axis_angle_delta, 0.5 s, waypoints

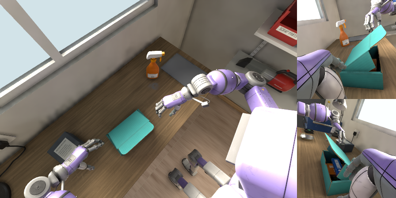R 449 -8 938, -11 37 -92, 53 81 26, 44, tips 15 18 124, 21 76 125, 4 77 125, -13 77 122. L 514 364 898, -21 -40 -89, -52 82 -25, 96, tips 15 12 123, 21 -105 124, 4 -107 126, -13 -107 122. Base. Camera 359 191 1577, 30 -27 -92, -64 -77 1

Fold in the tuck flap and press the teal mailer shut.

right position: -8.6 5.6 -1.6; rotation: -0.36 -0.21 0.91 31.6; gripper: 4.3; thumb: 0.0 0.0 0.0; index: 0.1 0.0 0.1; middle: 0.0 0.0 0.0; ring: 0.0 0.0 0.0
left position: 2.5 -5.4 1.1; rotation: 0.38 0.65 0.65 33.1; thumb: 0.0 0.0 0.1; index: 0.0 -0.1 0.0; middle: 0.0 0.0 0.0; ring: 0.0 0.0 0.0
